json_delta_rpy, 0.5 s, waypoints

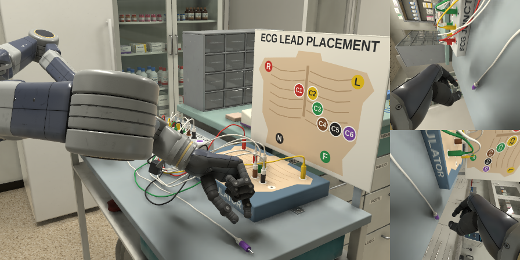R 473 -380 67, 1 -76 -65, 100 -2 4, 5, tips 15 33 124, 15 61 126, 6 44 74, -10 40 66, -21 40 60. L 465 296 69, 8 76 -65, -100 7 -4, 5, tips 15 -32 124, 16 -61 125, 7 -43 74, -9 -40 66, -21 -39 60. Base. Camera 108 -844 422, 48 82 -31, 86 -51 -1

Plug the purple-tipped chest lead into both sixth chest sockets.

{"right": {"position": {"x": 1.6, "y": 1.6, "z": -58.5}, "rotation": {"roll": -5.3, "pitch": -0.6, "yaw": -0.1}, "grip": 0.06, "thumb": {"thumb_x": 0.0, "thumb_y": -0.2, "thumb_z": 0.0}, "index": {"index_x": -0.1, "index_y": 0.0, "index_z": 0.0}, "middle": {"middle_x": -0.1, "middle_y": -0.7, "middle_z": -0.2}, "ring": {"ring_x": 0.0, "ring_y": 0.0, "ring_z": 0.2}, "little": {"little_x": 0.2, "little_y": 0.0, "little_z": 0.0}}, "left": {"position": {"x": -1.2, "y": -3.1, "z": -59.6}, "rotation": {"roll": 5.3, "pitch": -0.6, "yaw": -2.7}, "thumb": {"thumb_x": 0.2, "thumb_y": -0.2, "thumb_z": -0.1}, "index": {"index_x": -0.1, "index_y": 0.0, "index_z": 0.0}, "middle": {"middle_x": 0.0, "middle_y": -0.1, "middle_z": 0.0}, "ring": {"ring_x": 0.0, "ring_y": 0.0, "ring_z": 0.1}, "little": {"little_x": 0.1, "little_y": 0.0, "little_z": 0.0}}, "base": {"forward": 0.1, "left": 0.0, "turn_left": 0.0}}
